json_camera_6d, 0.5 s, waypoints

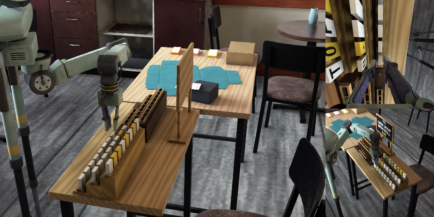R -196 64 1619, 0 90 43, -97 -11 21, 18. Base. Camera 852, 0 -90 -43
{"arm": {"position": [-0.196, 0.064, 1.619], "rotation": [-0.239, 0.413, -0.879, -0.971, -0.105, 0.215], "gripper": 0.018}, "base": [0.000, 0.000, 0.000]}

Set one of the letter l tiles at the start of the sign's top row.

{"arm": {"position": [-0.196, 0.099, 1.639], "rotation": [-0.234, 0.417, -0.878, -0.972, -0.101, 0.212], "gripper": 0.018}, "base": [0.000, 0.000, 0.000]}
